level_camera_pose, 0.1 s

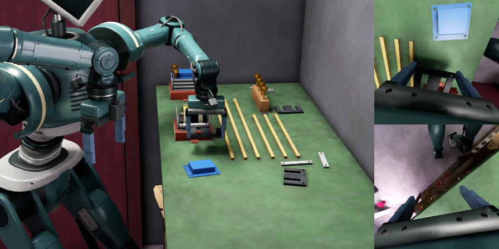R -181 572 1208, 0 100 0, 44 0 90, 110. L 61 754 1694, 1 100 0, -100 1 3, 96. Base. Camera 1623, 0 39 92, 100 0 0
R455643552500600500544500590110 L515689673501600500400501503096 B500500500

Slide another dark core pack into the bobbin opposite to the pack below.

L510689683501600500400501496083
